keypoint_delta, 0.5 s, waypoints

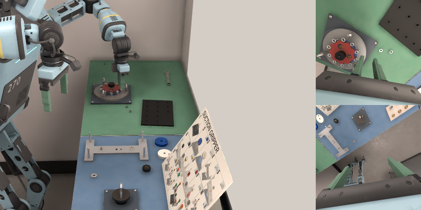R -289 657 1167, 0 100 0, -23 0 -97, 110. L -137 947 1838, -1 100 0, 37 1 -93, 26. Base. Camera 1047, 2 50 87, 100 -4 0

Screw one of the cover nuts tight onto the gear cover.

R500500500500499500500500500 L530564457503500499497501497 B500500500
